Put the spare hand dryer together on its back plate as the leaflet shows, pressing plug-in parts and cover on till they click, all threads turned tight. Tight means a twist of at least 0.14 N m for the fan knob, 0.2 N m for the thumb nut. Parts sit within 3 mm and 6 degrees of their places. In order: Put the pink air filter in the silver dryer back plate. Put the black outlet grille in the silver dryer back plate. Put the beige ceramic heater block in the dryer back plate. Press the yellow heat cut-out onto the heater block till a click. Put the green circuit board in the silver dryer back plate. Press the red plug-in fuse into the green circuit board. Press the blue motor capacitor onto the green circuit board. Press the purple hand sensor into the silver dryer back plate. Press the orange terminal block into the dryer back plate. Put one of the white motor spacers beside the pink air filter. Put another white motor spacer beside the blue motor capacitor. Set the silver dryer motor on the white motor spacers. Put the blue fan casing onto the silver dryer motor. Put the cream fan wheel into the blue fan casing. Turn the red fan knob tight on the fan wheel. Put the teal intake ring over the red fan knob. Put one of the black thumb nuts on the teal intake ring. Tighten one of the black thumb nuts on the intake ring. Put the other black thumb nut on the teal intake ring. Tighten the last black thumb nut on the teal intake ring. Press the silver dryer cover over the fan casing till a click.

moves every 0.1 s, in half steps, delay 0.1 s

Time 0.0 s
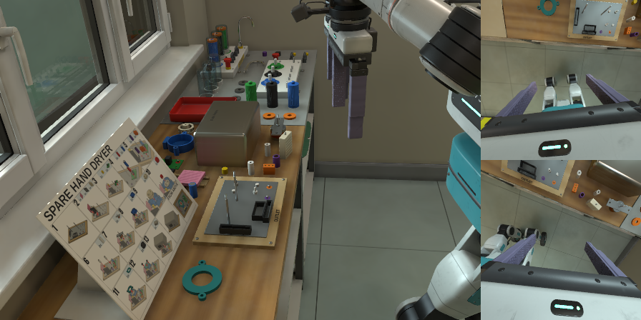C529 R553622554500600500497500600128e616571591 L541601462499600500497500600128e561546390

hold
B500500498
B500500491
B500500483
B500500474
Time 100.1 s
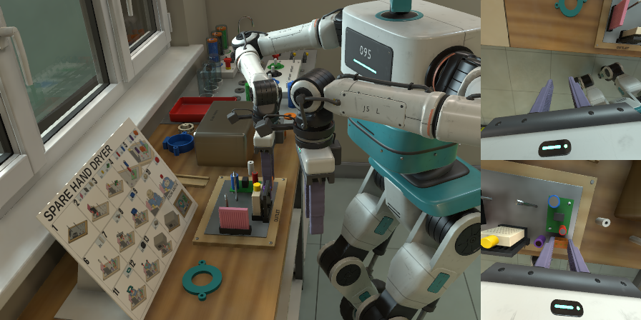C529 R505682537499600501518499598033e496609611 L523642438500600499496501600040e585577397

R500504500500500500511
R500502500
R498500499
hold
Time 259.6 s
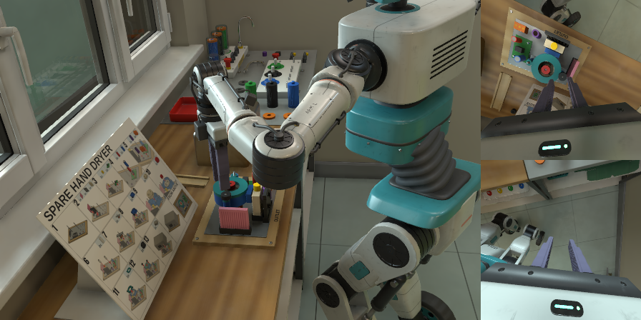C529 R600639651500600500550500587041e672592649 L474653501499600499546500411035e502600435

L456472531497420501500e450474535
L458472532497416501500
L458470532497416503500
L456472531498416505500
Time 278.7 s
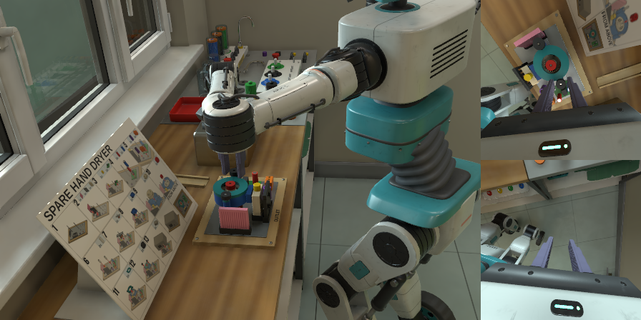C529 R600639651500600500550500587041e673592649 L482664524500600501410500544034e487593448

hold
L500500500500500500480
hold
hold
hold
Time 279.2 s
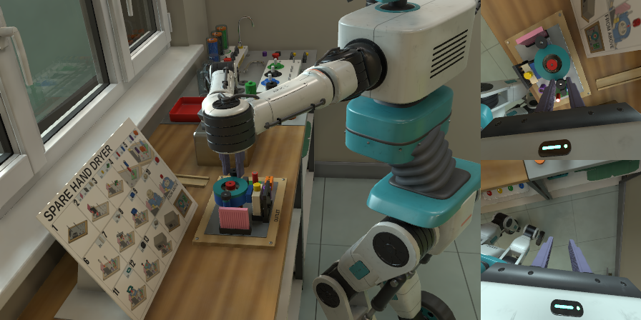C529 R600639651500600500550500587041e673592649 L482664524500600500410500544022e487593448

hold
hold
L499500502500514500500
L499500502500538500500
L500500500500564500500
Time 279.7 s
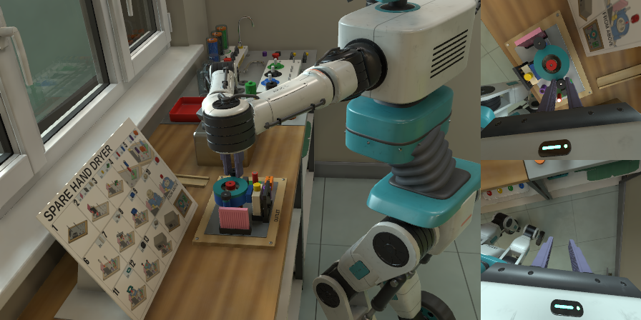C529 R600639651500600500550500587041e673592649 L482664524500600500417500555022e487593448

L500500500500586500500
L500500500500598500500
L500500500500602500500
L501500498500604500500
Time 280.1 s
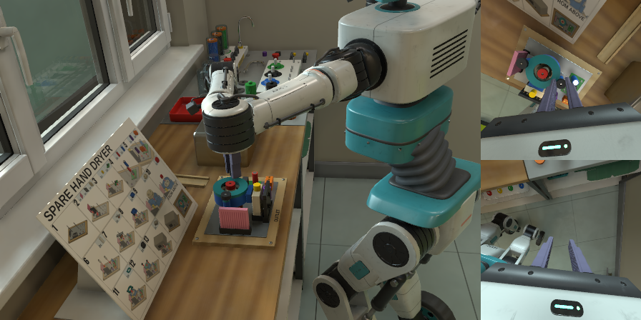C529 R600639651500600500550500587041e673592649 L482664524500600500473500596022e486593449

L501500498500604500500
L501500498500604500500
L502500496501602498500
L502500496501602498500
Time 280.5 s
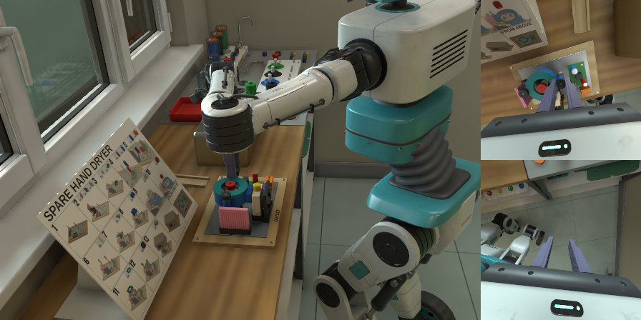C529 R600639651500600500550500587041e673592649 L482664524500600500549500587022e486593449

L502500496501604498500
L500500496500604500500
L501500494500602500500
L501500494500602500500
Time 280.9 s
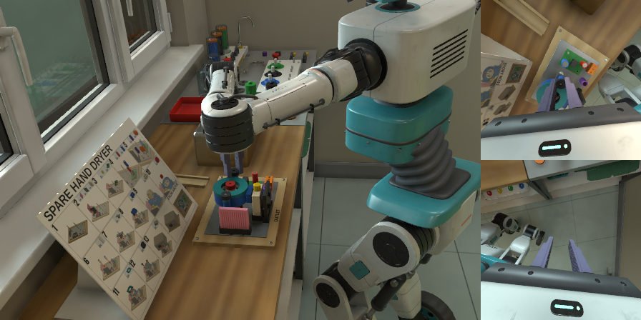C529 R600639651500600500550500587041e673592649 L482664524500600500593500537022e486593449

L499500493500602500500
L499502493498602499500
L497502492498602499500
L496502494498604499500
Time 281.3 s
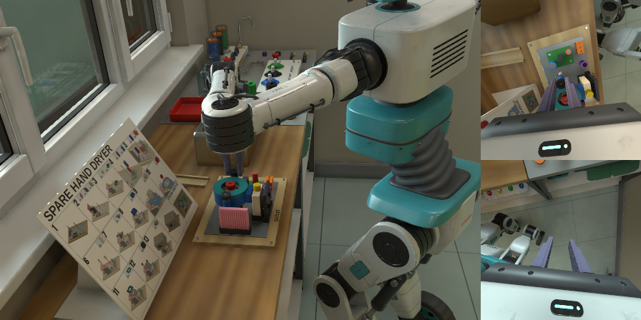C529 R600639651500600500550500587041e673591649 L483664524500600500588500452022e486593449

L496502494498604499500
L494502493500602500500
L494502493500602500500
L493502495500602500500
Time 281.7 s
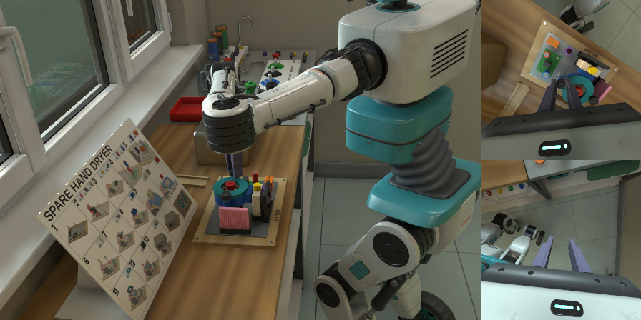C529 R600639651500600500550500587041e673592649 L483664524500600500528500404022e486593449

L493502495499602502500
L493502497499602502500
L493502497499602502500
L495502498500602500500
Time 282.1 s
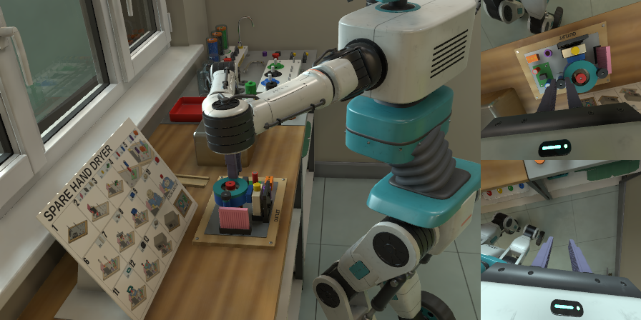C529 R600639651500600500550500587041e673592649 L483664524500600500452500412022e486593449

L494502499500602500500
L494502499502592501500
L496502500502576501500
L496502500502550501500
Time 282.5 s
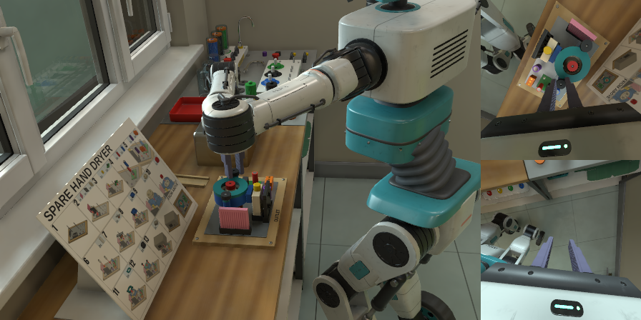C529 R600639651500600500550500587041e673592649 L483664524500600500407500463022e486593449

L496502500502522501500
hold
hold
L496502500500498500512
hold
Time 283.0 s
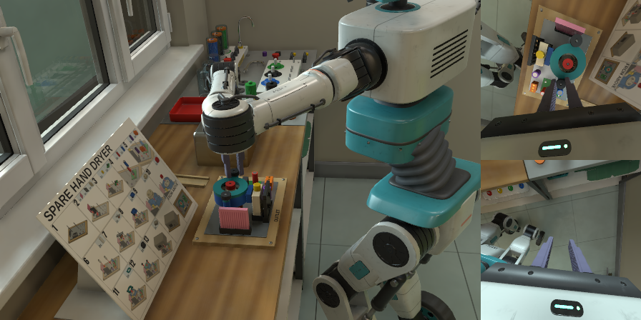C529 R600639651500600500550500587041e673592649 L483664524500600500404500472022e486593449

hold
hold
hold
hold
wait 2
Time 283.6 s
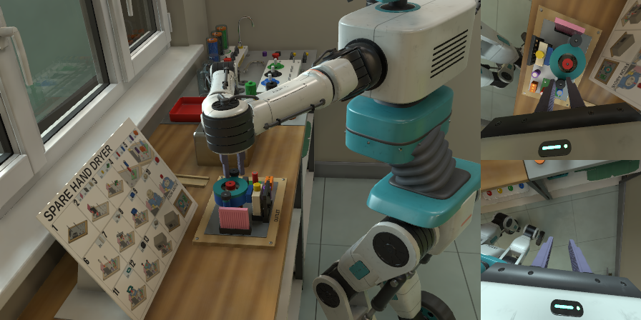C529 R600639651500600500550500587041e673592649 L482664524500600500404500472034e486593449

L502500501502496501500
L502498501502476501500
L500498500500450500500
L500498500498424499500
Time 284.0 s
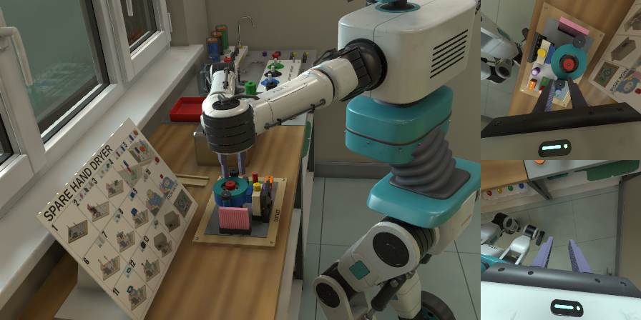C529 R600639651500600500550500587041e673592649 L482664524500600500411500454034e487593448

L500500500500406500500
L500500500500400500500
L500500500500398500500
L500500500499398502500
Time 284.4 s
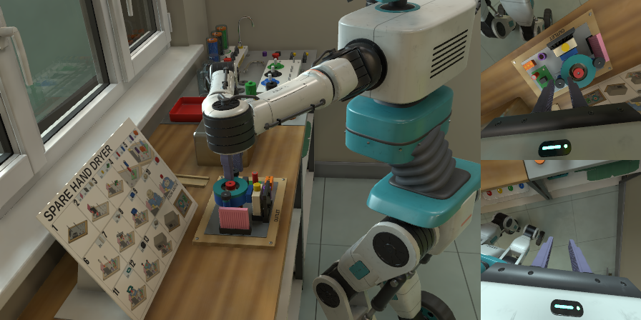C529 R600639651500600500550500587041e673592649 L482664524500600500465500406034e487593448

L500500500499398502500
L500500500500398500500
L500500500500398500500
L500500500500398500500
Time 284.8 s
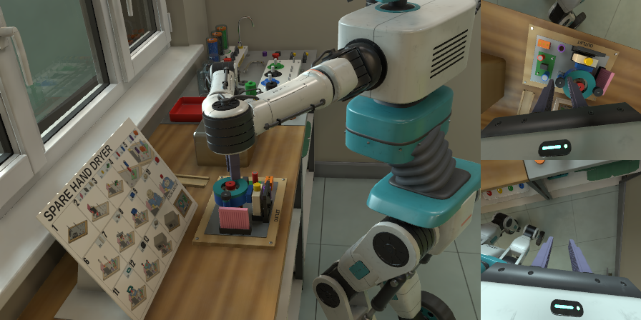C529 R600639651500600500550500587041e673592649 L482664524500600500532500405034e487593448

L500500500500398500500
L500500500498398499500
L500500500498398499500
L500500500500398500500
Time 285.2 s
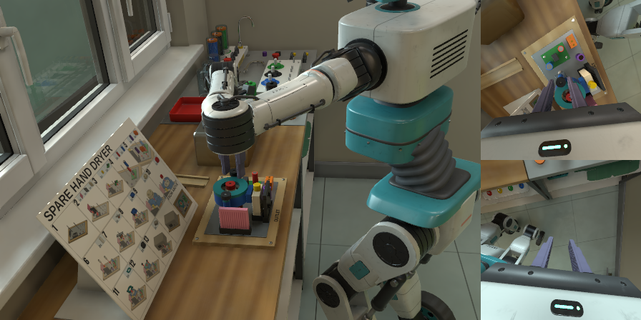C529 R600639651500600500550500587041e673592649 L482664524500600500593500464034e486594449

L500500500499398502500
L500500500499398502500
L502500501500398500500
L500500500500398500500
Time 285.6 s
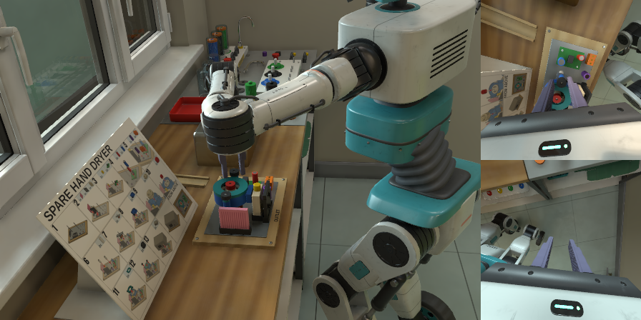C529 R600639651500600500550500587041e673592649 L482664524500600500595500530034e486594449

L500500500500398500500
L500500500500398500500
L500500500500398500500
L500500500500398500500
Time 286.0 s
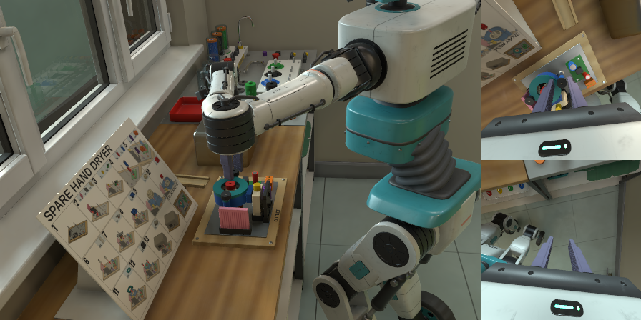C529 R600639651500600500550500587041e673592649 L482664524500600500538500592034e487593448

L500500500500398500500
L500500500500398500500
L500500500500398500500
L500500500500398500500
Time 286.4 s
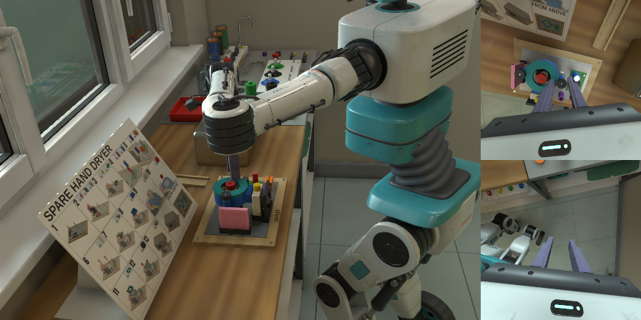C529 R600639651500600500550500587041e673592649 L482664524500600500462500593034e487593448

L500500500500400500500
L500500500500416500500
L500500500500436500500
L500500500500464500500
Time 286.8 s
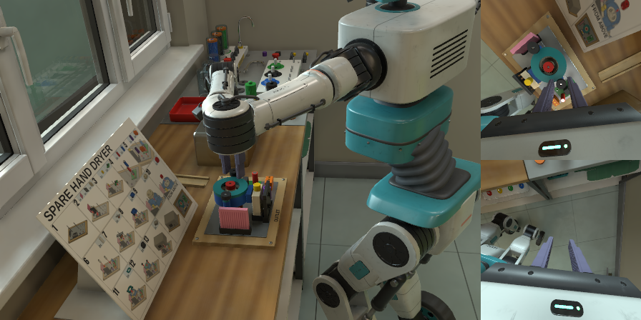C529 R600639651500600500550500587041e673592649 L482664524500600501415500552034e487593448

hold
hold
L500500500500502500480
hold
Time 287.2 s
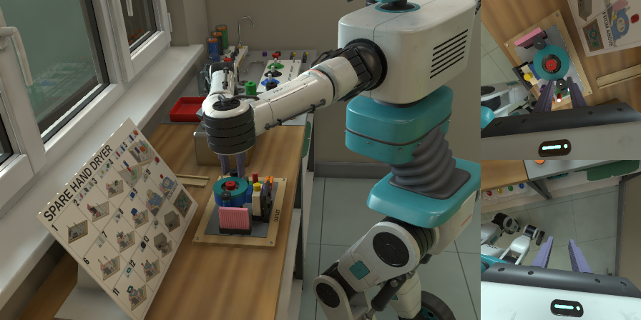C529 R600639651500600500550500587041e673592649 L482664524500600501412500548034e487593448

hold
hold
hold
hold
L500500500500504500500
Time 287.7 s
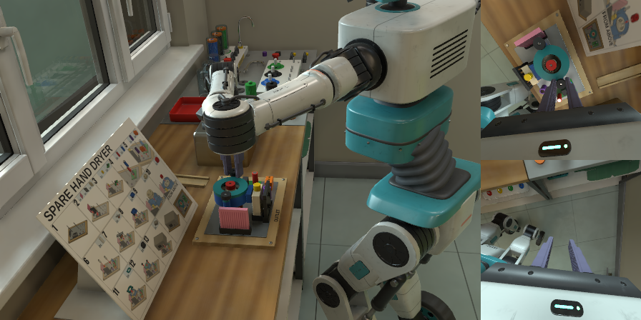C529 R600639651500600500550500587041e673592649 L482664524500600501412500548022e487593448

L500500500500524500500
L500500500500550500500
L500500500500576500500
L500500500500592500500
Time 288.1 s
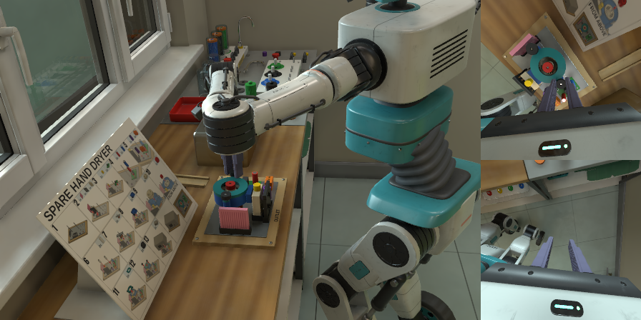C529 R600639651500600500550500587041e673592649 L482664524500600500435500576022e487593448

L500500500500600500500
L500500500500602500500
L501500498500602500500
L501500498500602500500
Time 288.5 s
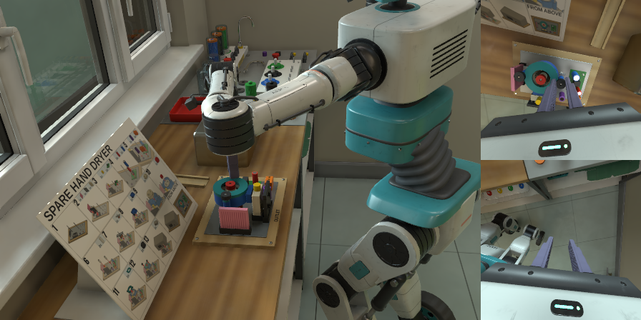C529 R600639651500600500550500587041e673592649 L482664524500600500505500600022e486594449

L502502496501602498500
L502502496501602498500
L502502496500602500500
L501502494500602500500
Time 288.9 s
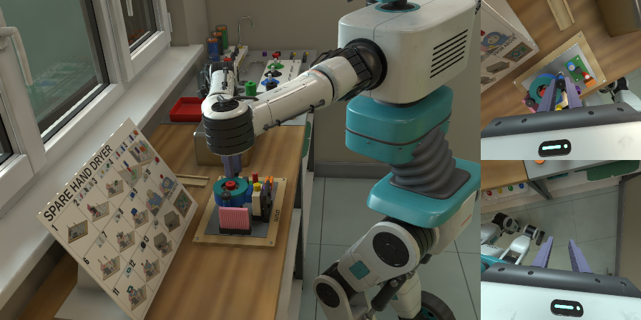C529 R600639651500600500550500587041e673591649 L482664524500600500574500568022e486594449

L501502494500602500500
L501502494498602499500
L499502493498602499500
L499502493498602499500
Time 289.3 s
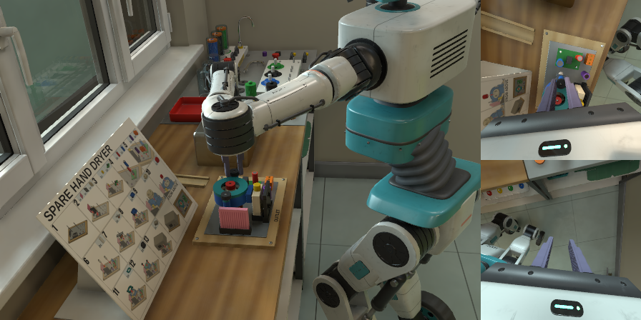C529 R600639651500600500550500587041e673592649 L482664524500600500600500496022e486594449

L497502492498602499500
L497502492498602499500
L496502494498602499500
L496502494498602499500
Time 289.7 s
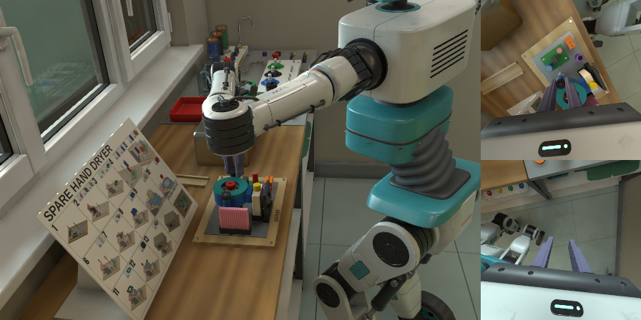C529 R600639651500600500550500587041e673592649 L483664524500600500575500434022e486594449

L494502493500602500500
L493502495500600500500
L493502495500600500500
L493502497499602502500
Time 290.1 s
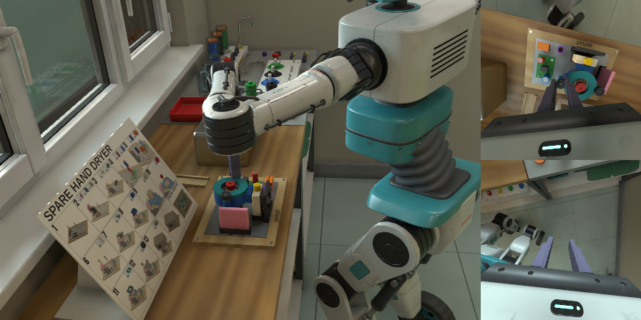C529 R600639651500600500550500587041e673592649 L483664524500600500498500400022e486594449

L493502497499602502500
L495502498500602500500
L494502499500602500500
L494502499500598500500
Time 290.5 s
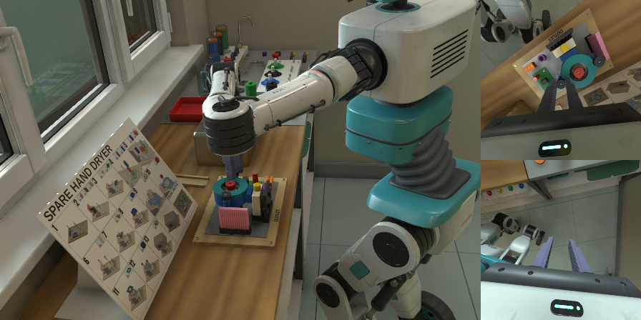C529 R600639651500600500550500587041e672592649 L483664524500600500428500430022e486594449

L494502499502582501500
L496502500502564501500
L496502500500536500500
hold
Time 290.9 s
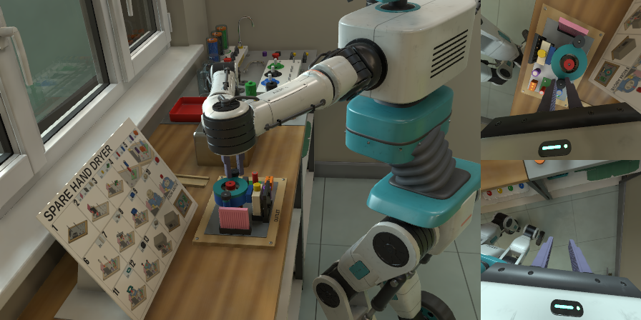C529 R600639651500600500550500587041e673592649 L483664523500600500404500471022e487594449

hold
L496502500500500500512
hold
hold
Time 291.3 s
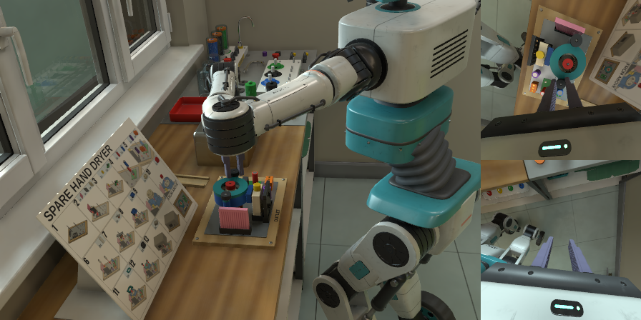C529 R600639651500600500550500587041e673592649 L483664523500600500404500473022e487594449

hold
hold
L502500501
L502500501500494500500
